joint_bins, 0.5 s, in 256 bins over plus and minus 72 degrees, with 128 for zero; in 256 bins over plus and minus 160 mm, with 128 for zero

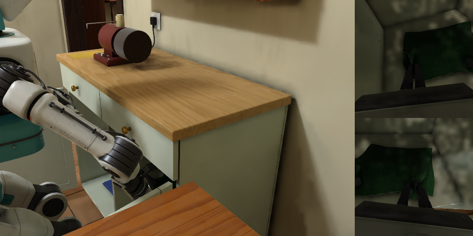R joints 52 43 -110 93 -1 -56 -63, 487 -269 420, 64 -13 -76, -23 -97 -3, 22. L joints 42 -5 -95 56 0 -56 -92, 521 -80 422, 67 -9 -74, -14 -99 -1, 7. Torso joints 150. Camera -40 -1062 1226, 52 75 -41, 82 -57 1

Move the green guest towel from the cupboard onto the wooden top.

128 128 127 128 127 129 127 8 128 128 128 128 129 130 126 12 128
